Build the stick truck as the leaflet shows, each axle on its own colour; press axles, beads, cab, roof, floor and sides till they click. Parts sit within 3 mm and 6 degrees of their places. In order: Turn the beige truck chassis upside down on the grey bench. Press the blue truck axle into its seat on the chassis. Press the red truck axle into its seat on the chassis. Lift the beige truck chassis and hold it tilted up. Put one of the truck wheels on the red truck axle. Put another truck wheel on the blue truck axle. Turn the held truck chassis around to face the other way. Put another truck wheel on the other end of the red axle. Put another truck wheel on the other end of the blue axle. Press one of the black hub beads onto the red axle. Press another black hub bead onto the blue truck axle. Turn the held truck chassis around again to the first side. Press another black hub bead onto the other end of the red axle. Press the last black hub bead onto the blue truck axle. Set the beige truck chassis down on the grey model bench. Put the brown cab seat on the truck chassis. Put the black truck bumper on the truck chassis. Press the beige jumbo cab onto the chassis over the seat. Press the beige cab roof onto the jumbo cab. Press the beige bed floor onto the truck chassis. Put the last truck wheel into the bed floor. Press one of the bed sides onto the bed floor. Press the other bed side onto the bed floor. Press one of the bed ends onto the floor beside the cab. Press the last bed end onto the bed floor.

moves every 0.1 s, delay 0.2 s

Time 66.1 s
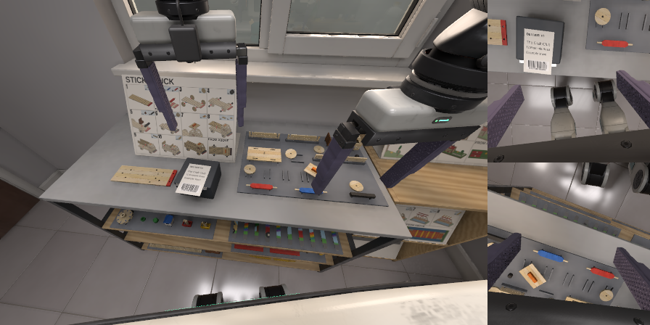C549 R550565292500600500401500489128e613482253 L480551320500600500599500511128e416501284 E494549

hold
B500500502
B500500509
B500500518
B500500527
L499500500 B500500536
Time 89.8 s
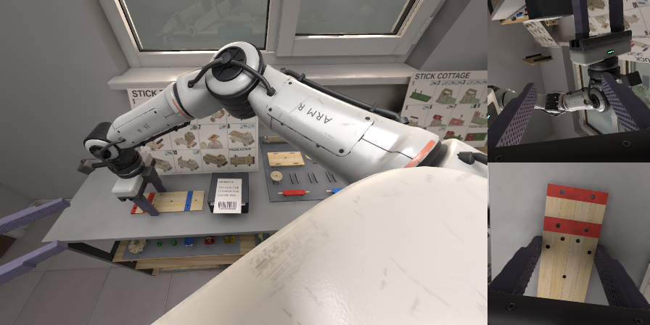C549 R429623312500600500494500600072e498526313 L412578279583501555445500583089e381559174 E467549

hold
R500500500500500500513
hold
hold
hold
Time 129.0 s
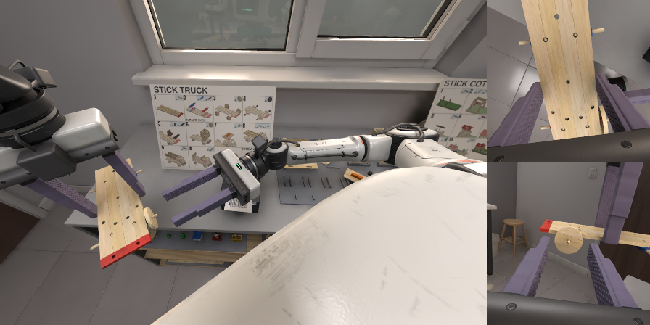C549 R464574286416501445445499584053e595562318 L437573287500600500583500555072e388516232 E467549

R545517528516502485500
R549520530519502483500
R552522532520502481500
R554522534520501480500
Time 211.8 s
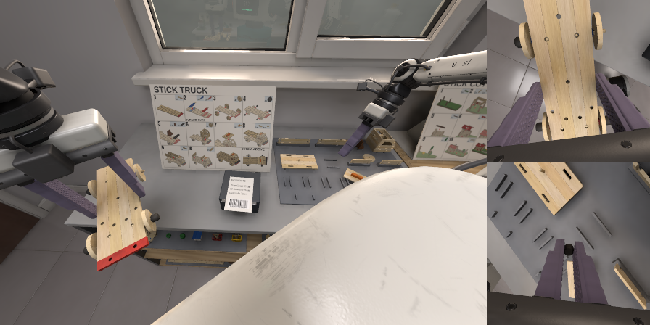C549 R583603350464590477569543559013e616511297 L437573287501600500585499553072e388517231 E467549

R438488483502485519500
R438487483503485519500
R438487484503486520500
R439487484503487520500
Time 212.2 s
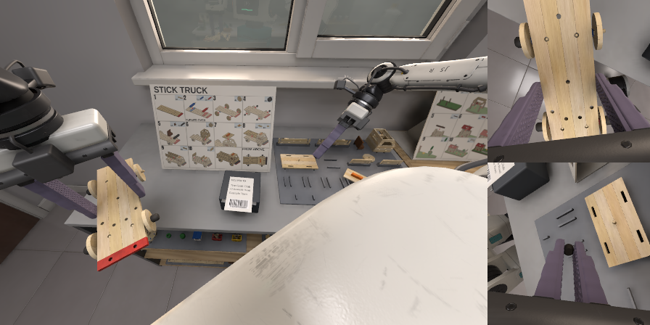C549 R555598342447578467539557573013e617518299 L437573287501600501585499553072e388517231 E467549

R439487484504488520500
R439486485505489520500
R439486484506490521500
R439486485506491522500
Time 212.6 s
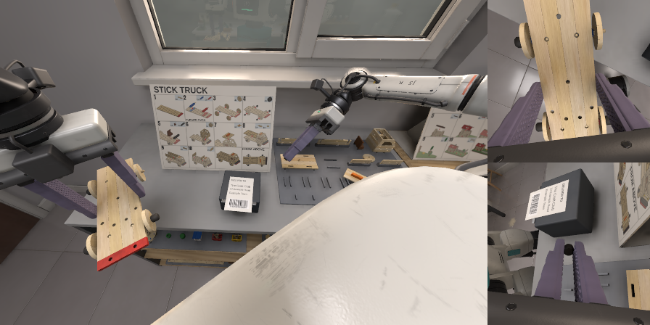C549 R528592334434563458505559581013e616531304 L437573287501600501585499553072e388517231 E467549

R440487485506492521500
R440487485507493521500
R440486484508494522500
R440486485508494522500
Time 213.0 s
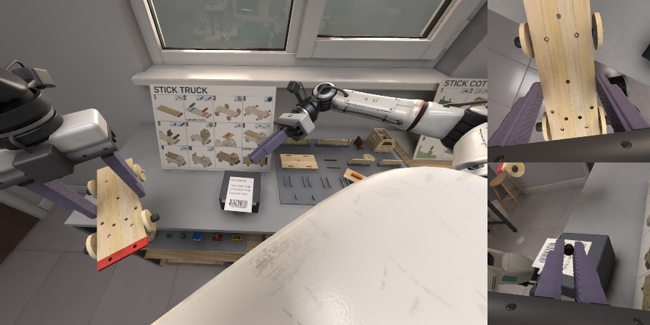C549 R501586327424544452475548584013e609549311 L437573287501600501585499553072e388517231 E467549

R440486486508495522500
R441487486508497521500
R444488486508499520500
R449489487507499519500
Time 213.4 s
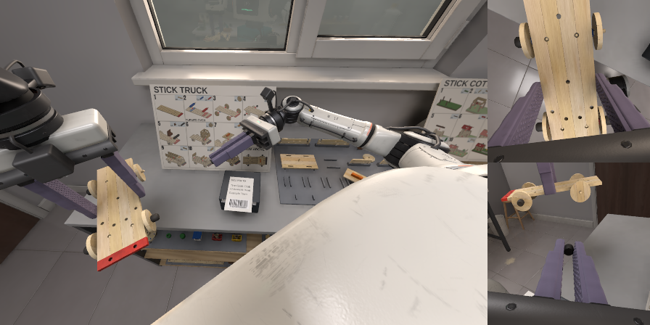C549 R475579320418523448453526584013e594568316 L437573287501600501585499553072e388517231 E467549

R457492488505500514500
R465496489504500509500
R474498489502500505500
R480500491501501502500
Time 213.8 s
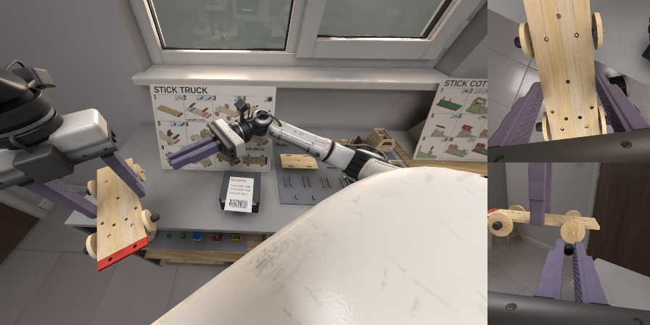C549 R452574314416505447447504585013e576581316 L437573287501600500585499553072e388517231 E467549

R487501493
R493501495
R497500497e499498502
Re500497502
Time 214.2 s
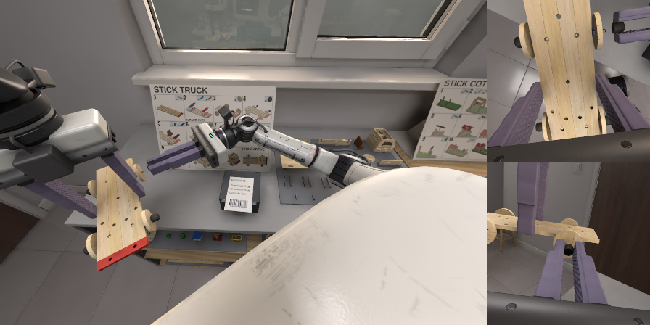C549 R443573309415502447447499585013e568585316 L437573287501600501585499553072e388517231 E467549

hold
hold
hold
hold
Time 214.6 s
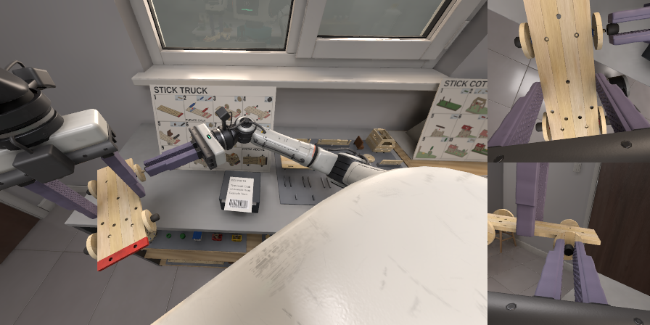C549 R442574309415502447447499585013e568584317 L437573287501600501585499553072e388517231 E467549

R500501500500501500500
R499501499
R498500499
R496500498
R495500498
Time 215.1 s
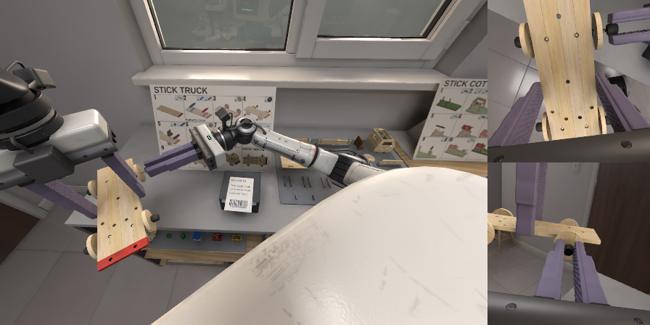C549 R442574308415502448448499585013e568584316 L437573287501600501585499553072e388517231 E467549

R495500497
R495500497500501500500
R494500496
R492500495
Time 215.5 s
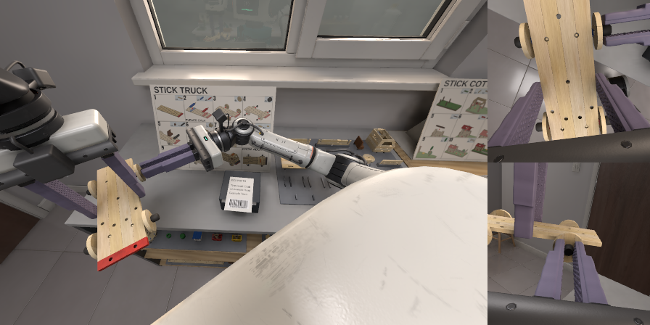C549 R440574307415502448448499585013e567585317 L437573287500600500584499554072e388517231 E467549

R490500493
R489500491
R490499491
R492499492
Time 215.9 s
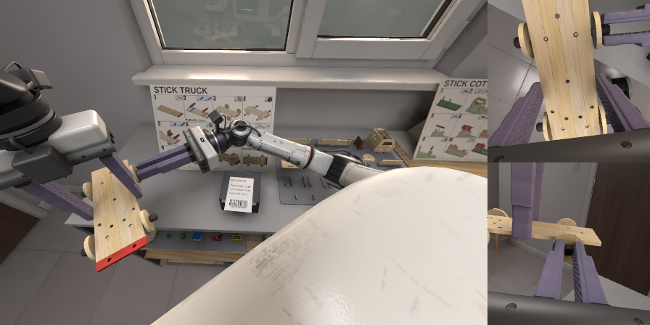C549 R437574306414503449449499586013e566585317 L436573286499600499583502556072e388517231 E467549

R493499492
R495499493
R501499496
R506499499
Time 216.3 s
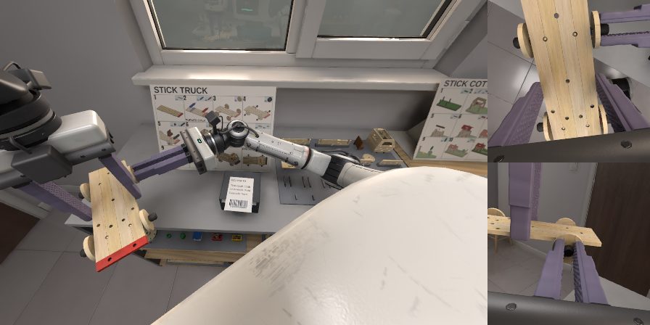C549 R436574306414503449449499586013e564585317 L436573286498600499582502557072e388516231 E467549

R508499501
R508499502
R506500502
hold
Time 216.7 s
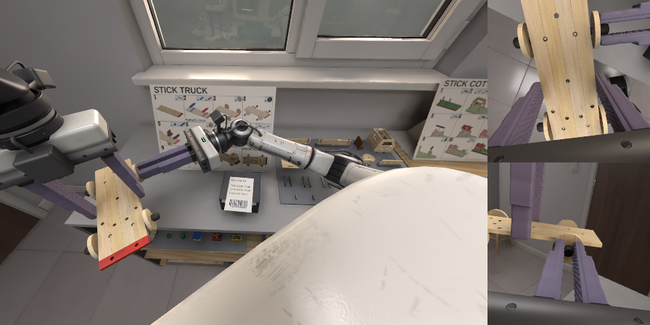C549 R439574307414502449449499586013e566585316 L438573287501600500585499553072e388517231 E467549

hold
R501500501500500500510
hold
hold
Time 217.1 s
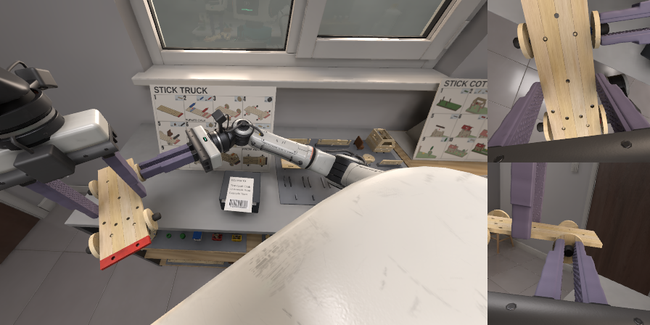C549 R439574307414502449449499586013e567585316 L438573287501600500585499552072e388517231 E467549

hold
hold
hold
R501500500
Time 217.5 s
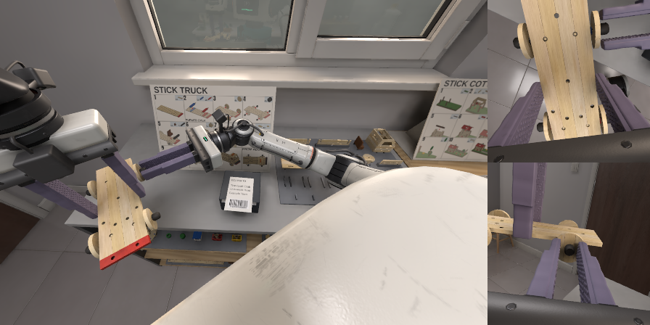C549 R440574307414502449449499586023e567585316 L438573287501600501585499553072e388517231 E467549

R505500503
R512500507 L500500501500499500500
R522500513 L500504504500496500500
R531500518 L502510508500493500500
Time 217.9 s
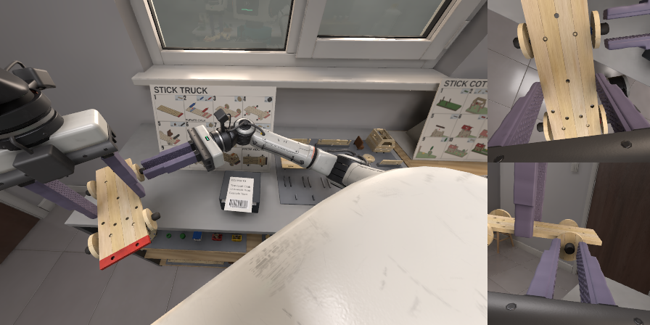C549 R441574308414502449449499586023e568585316 L437573287501600501584499554072e388517231 E467549

R538501521500499497500 L504519516499486500500
R541503520501499494500 L505527525499478501500
R545506520502500491500 L505536533500471501500
R549509519502500487500 L507542538500467500500
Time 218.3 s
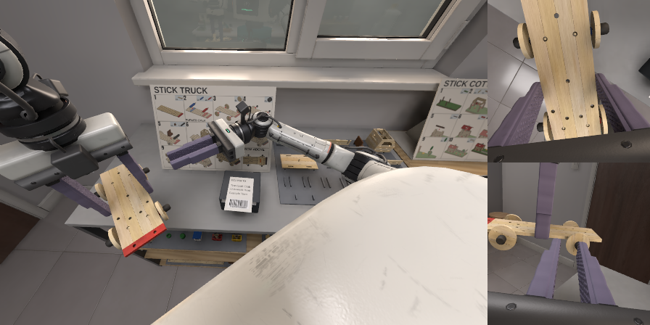C549 R456574317414505448448500586023e577582316 L438579292500600499574500567072e389519234 E467549

R553510519502501485500 L507544540500466500500
R556511520503501484500 L507543539501466501500
R558512521503501484500 L506539533501471501500
R558512522503501484535 L504534525501478501500
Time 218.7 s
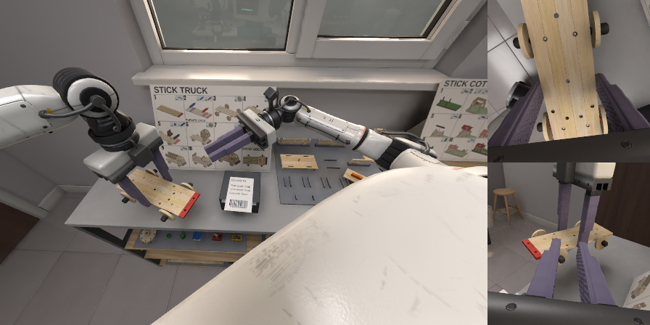C549 R478578325417524450451507587023e593570315 L441598309500600498533502594072e398526246 E467549

R558512522503502483500 L503528516501486501500
R559511521503502483500 L502522509501493500500
R560511522504502484500 L500517503501497500500
R560512522504503484500 L500513501
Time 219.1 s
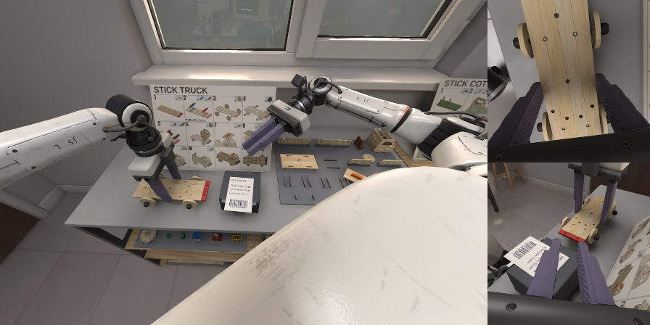C549 R504583335424546455456515589026e606554312 L443612318499600498504502600072e406535254 E467549

R560512522504503483500 L500508500
R560512522504503483500 L501505500
R560511523504504484500
R560511523505504484500
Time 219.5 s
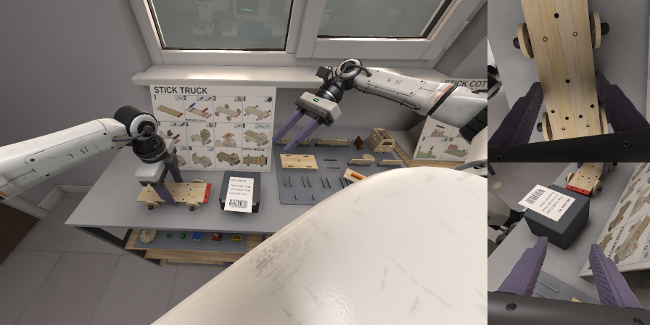C549 R530588345435566461464519592058e613540308 L443617319500600498502502600072e407538255 E467549

R560511523505504484500
R561511523505505484500
R561511523505505484500
R561511523506505484500
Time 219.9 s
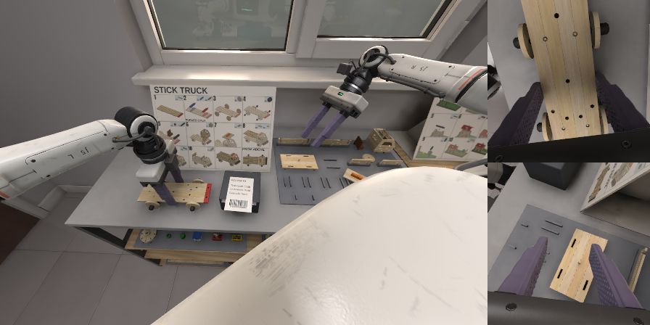C549 R557592356450582471475519595058e615533305 L443617319500600499502501600072e407538255 E467549

R561510523506505484500
R562510523506505484500
R561510523507505484500
R561510524507506485500
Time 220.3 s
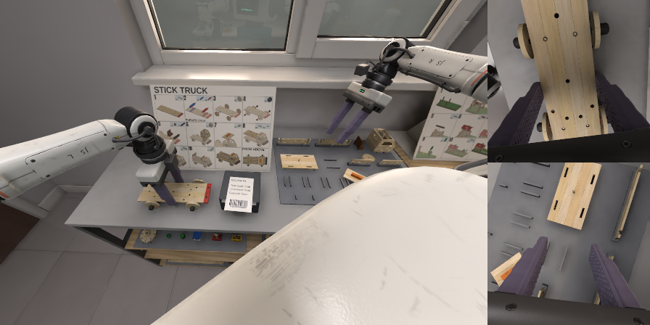C549 R584596366469593481487515598058e616530304 L443617319500600499502501600072e407538255 E467549

R560509524507506485500
R556509522507505486500
R546508519506504488500
R535510515505503491500
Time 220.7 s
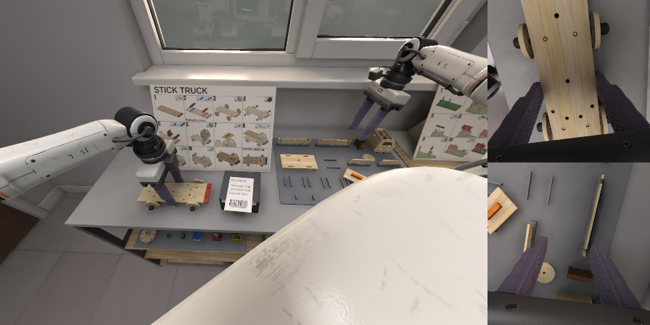C549 R610600376488599493498507600058e615533305 L443617319500600499502501600072e407538255 E467549

R521514510503502494500
R510516505502501497500
R504514503
R501509501
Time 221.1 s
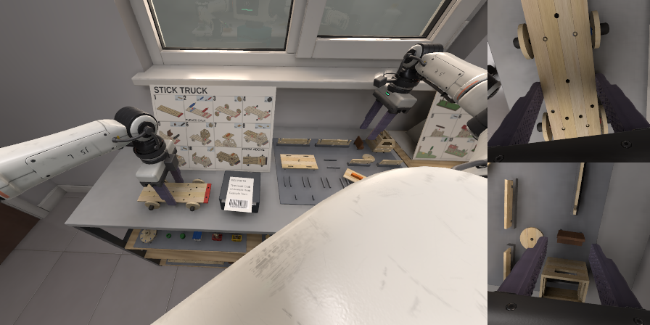C549 R623605381499600499503501600058e613538307 L443617319500600499502501600072e407538255 E467549

R499505501
hold
hold
hold
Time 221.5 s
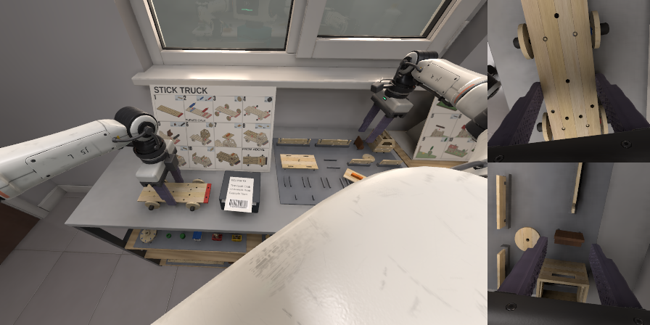C549 R624608381499600500503500600058e613539307 L443617319500600499502501600072e407538255 E467549

R500503500
R500507500
R500513500500500499500
R499519500
R499521500
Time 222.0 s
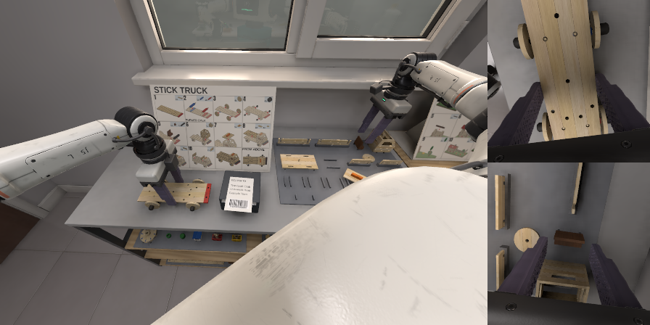C549 R624609381499600500503500600058e613539307 L443617319500600499502501600072e407538255 E467549

R499520500
R499514500
R500509500
hold
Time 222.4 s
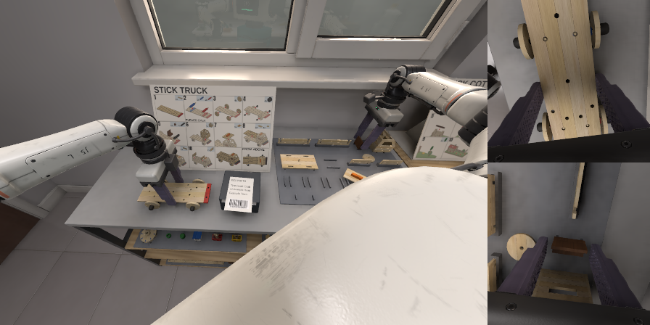C549 R623618381500600500503500600058e613542308 L443617319500600499502501600072e407538255 E467549

R500501500
hold
R500500500500500500460
R500500500500500500460
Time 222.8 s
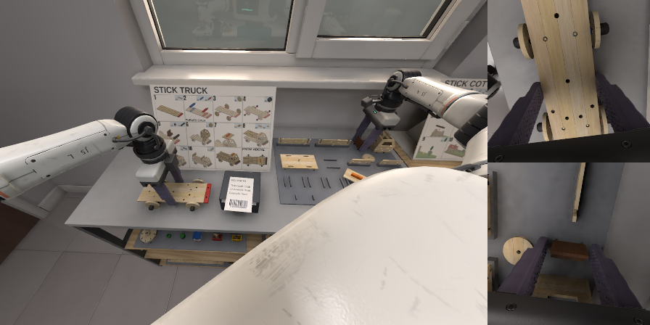C549 R623620381500600500503500600058e613543308 L443617319500600499502501600072e407538255 E467549

R500500500500500500460
R500500500500500500460
R500500500500500500490
R500500500500500500490
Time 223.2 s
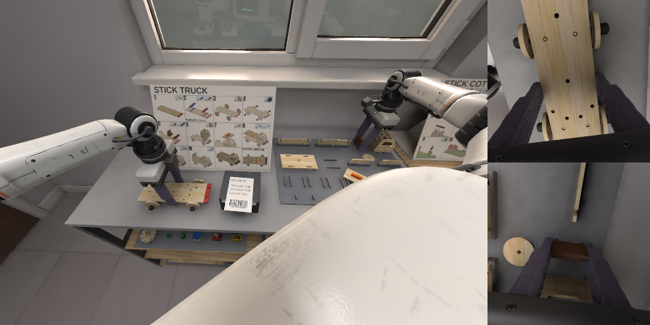C549 R623620381500600500503500600043e613543308 L443617319500600499502501600072e407538255 E467549

R500500500500500500490
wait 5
R500493500 L499501500500500500515
R500485500
R498475499
R493470498
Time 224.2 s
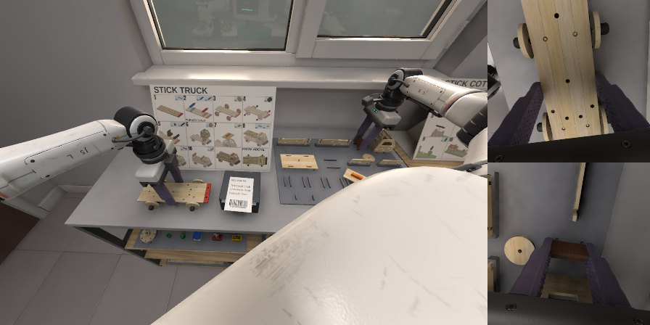C549 R623618381500600500503500600043e613542308 L443617319500600499502501600072e407538255 E467549

R483472494500500500500
R471479490e507467488
R458483484
R449484481
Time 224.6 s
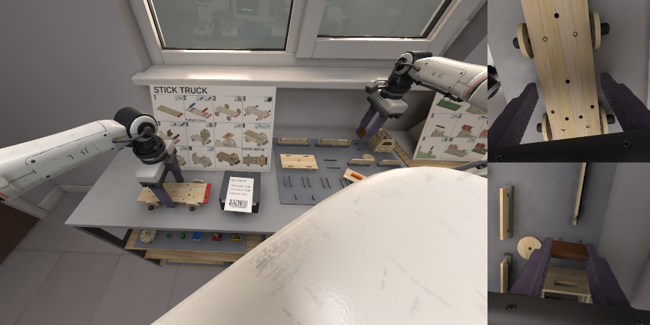C549 R618607379501600500503500600043e615533305 L443618319500600499502501600087e407538255 E467549

R444484478 L500499500
R442483479 L500497500
R441482479 L500490500
R442483480 L500482500
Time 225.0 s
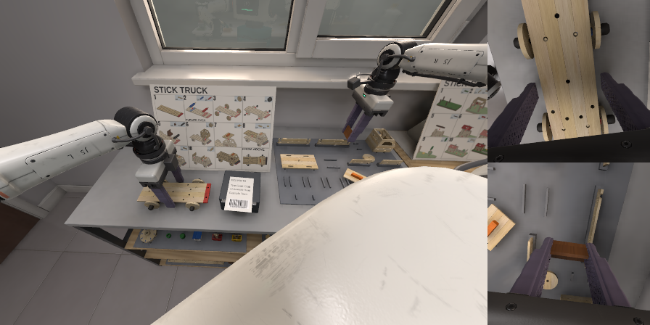C549 R595599371501600500503500600043e617520300 L443617319500600499502501600087e407538255 E467549

R444484480 L498476497
R445485481499499501500e495536517 L496473494
R454487484e492565523 L492479490
R465490487 L490488485
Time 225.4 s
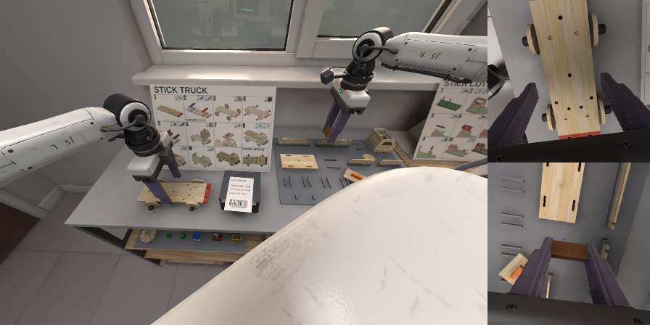C549 R570592361501600500503500600043e616520301 L442609318500600499502501600087e406534254 E467549

R468490489 L489493483
R465490488e473534523 L485493479
R456491485e473513524 L477492469
R449493482e473500524 L470491459e469490462
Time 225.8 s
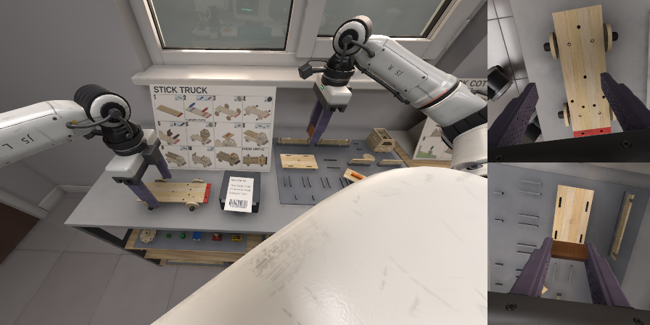C549 R554587355500600500502500600043e610546311 L437603311500600499503501600087e400530249 E467549

R445499480500500501500e469501524 L466489453
R443506480e465505523 L465488450
R442512480e464499522 L465489449
R441515479e465494520 L464489449
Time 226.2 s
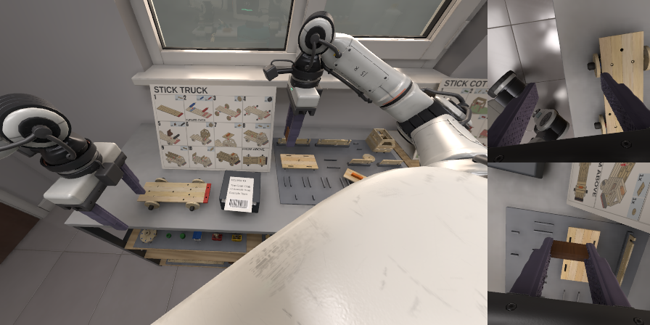C549 R531585347501600500502500600043e596549321 L424599293500600500502500600087e387527233 E467549

R441516479e462490519 L464488450
R441517479e461487517 L465488451
R442517479e455485515 L469490456
R442517479e451495511 L474492463
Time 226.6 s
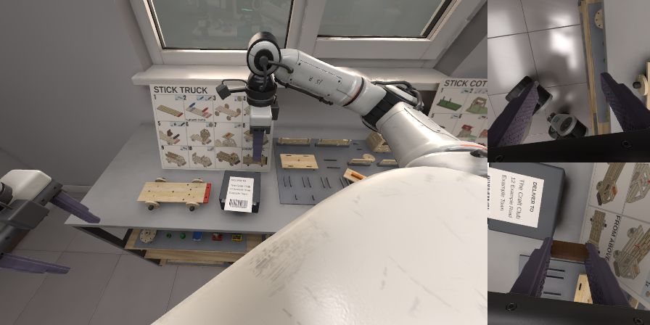C549 R506592338501600500502500600043e579547331 L409593270500600500502500600087e377525207 E467549

R442517480 L482494474
R442517480 L489496484
R443517480 L494499493
R445516481500499502500 L498500498
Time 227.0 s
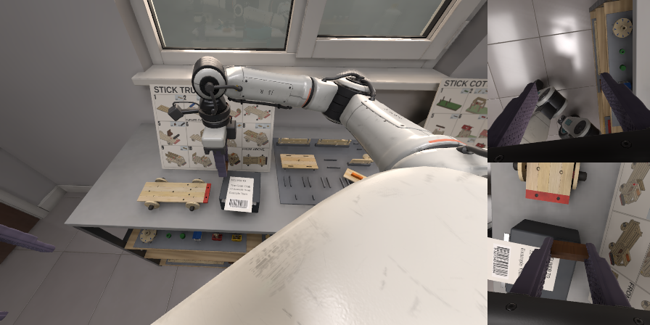C549 R480599328501600500502500600043e556545336 L399590256500600499503501600087e375526187 E467549

R454515484
R466515488
R480516494 L500500500
R491517497
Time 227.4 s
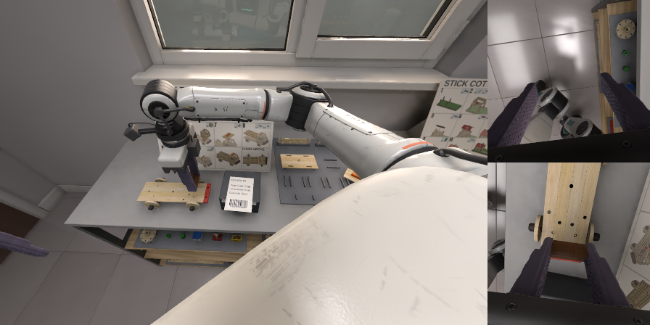C549 R459606320500600500501500600043e534548333 L399590255500600499502501600087e376527185 E467549

R497513499
R499508500
R500504501
hold
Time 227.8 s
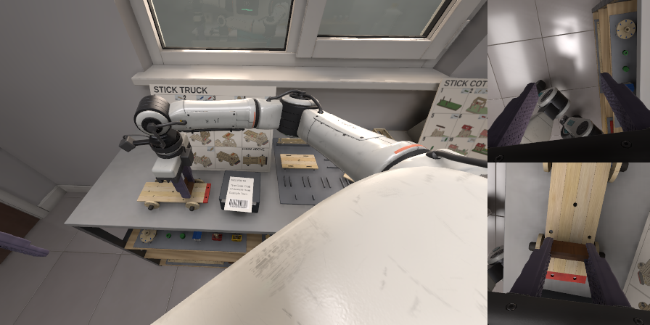C549 R455612319500600500501500600043e529551331 L399590255500600499502501600087e376527185 E467549

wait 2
R500500499
R499500499500500499500
R499501499
R499502500
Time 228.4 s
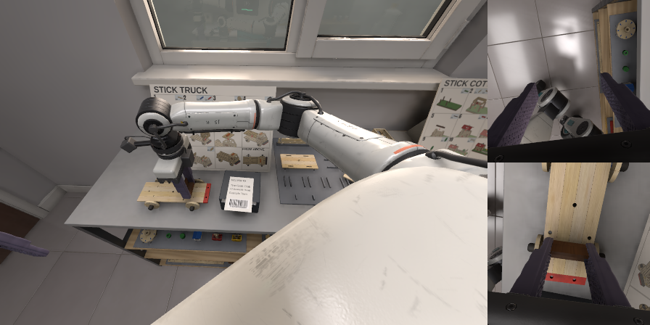C549 R455613319499600500501500600043e529552331 L399590255500600499502501600087e376527185 E467549

R500503500
R500504500
R500505500
R500505500
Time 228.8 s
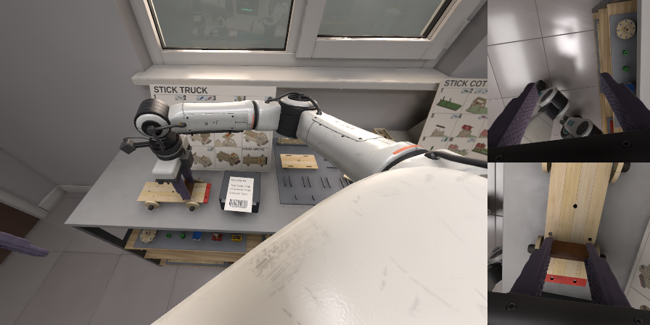C549 R455614319500600500501500600043e528552330 L399590255500600499502501600087e376527185 E467549

R500504500
hold
hold
R500500500500500500510
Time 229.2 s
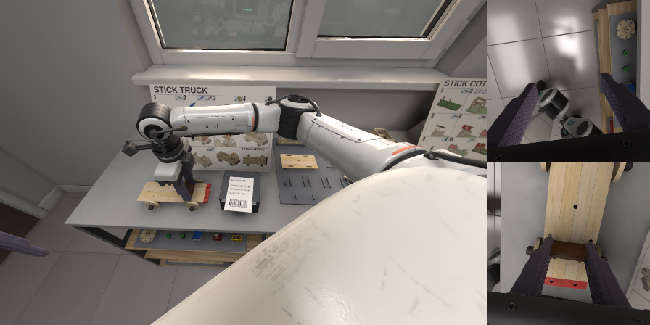C549 R455616319500600500501500600043e529553330 L399590255500600499502501600087e376527185 E467549

hold
hold
hold
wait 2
R500499500
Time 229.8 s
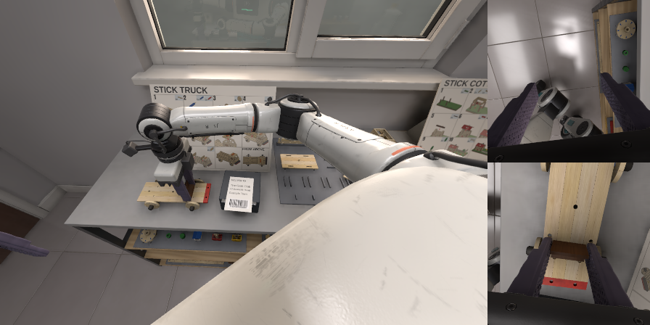C549 R455616319500600500501500600053e529553330 L399590255500600499502501600087e376527185 E467549

R500494500
R500486500
R500473500
R502462500500501500500
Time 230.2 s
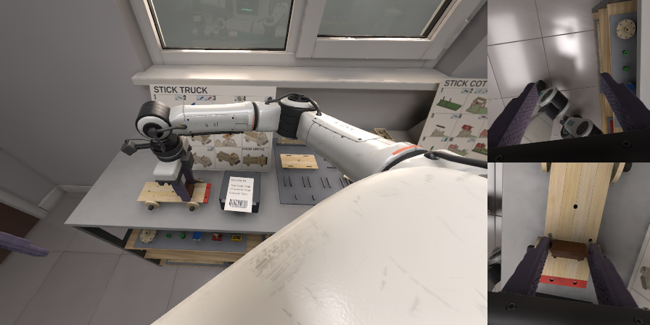C549 R455614319500600500501500600053e529553330 L399590255500600499502501600087e376527185 E467549

R510462500500505500500
R520469499500510499500e517478508
R534482499499518499500e531483510
R547494499499524500500
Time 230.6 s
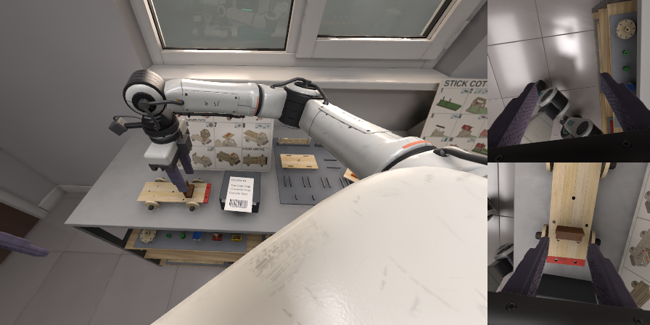C549 R458599318500600500507500600053e529546332 L399590255500600499502501600087e376527185 E467549

R557502499500528500500
R562505498499531499500
R563506498499532499500
R563506498499532499473
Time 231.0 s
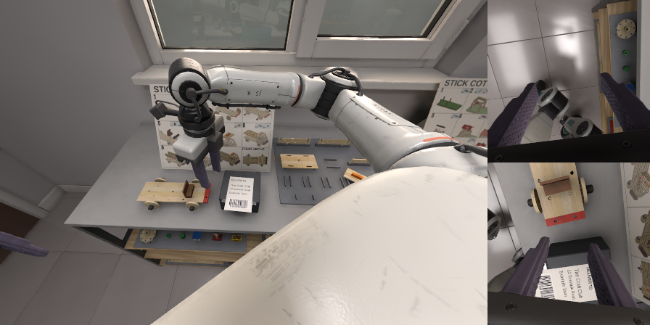C549 R479596318499600500543500590053e548542336 L399590255500600499502501600087e376527185 E467549

R564506498499532499500
R564506498499532499500
R564505498500533499500
R564505498500533498500
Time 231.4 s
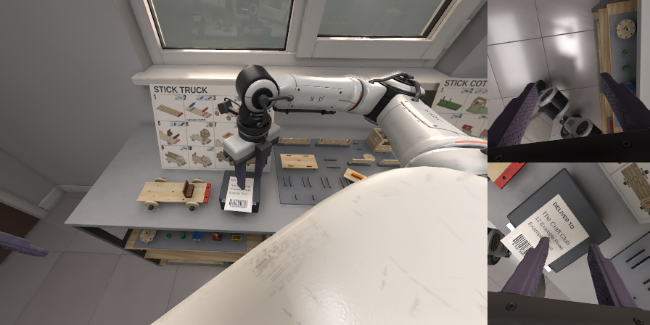C549 R507598318499600500581501559053e577543332 L399590255500600499502501600087e376527185 E467549

R563505498499532499500
R563505498499531499500
R563505498500531499500
R563505498500532499500e543475427
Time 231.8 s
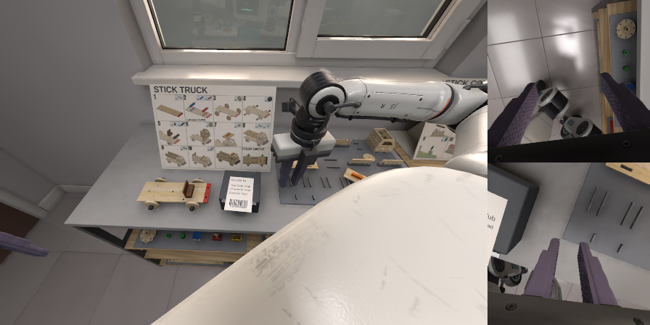C549 R535601317499600500599501513026e607538314 L399590255500600499502501600087e376527185 E467549

R564505498499532499500
R564505499500532500500
R564505498500532499500
R563504498500532499500
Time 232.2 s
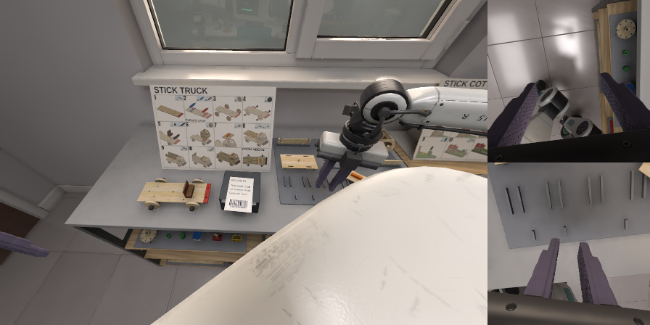C549 R563603317499600499594501465026e626527283 L398590255500600499502501600087e376527185 E467549

R563504498500532499500e499491450
R564504498500531499500e496495460
R563505499500531499500e496496468
R563505498500532499500e496498477
